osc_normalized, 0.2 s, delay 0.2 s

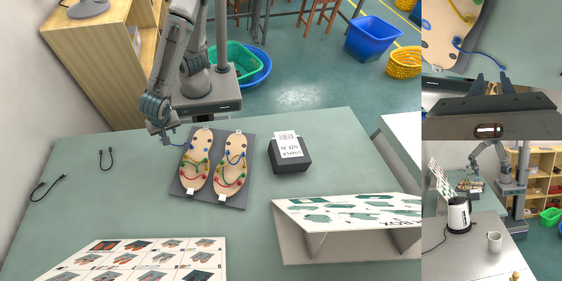R 386 -114 885, -28 -7 -96, 29 -96 -1, 36. Camera 884 64 1516, -57 -2 -82, 8 99 -8

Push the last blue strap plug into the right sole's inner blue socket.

[-0.025, -0.048, -0.047, -0.110, 0.152, 0.267, 0.34]
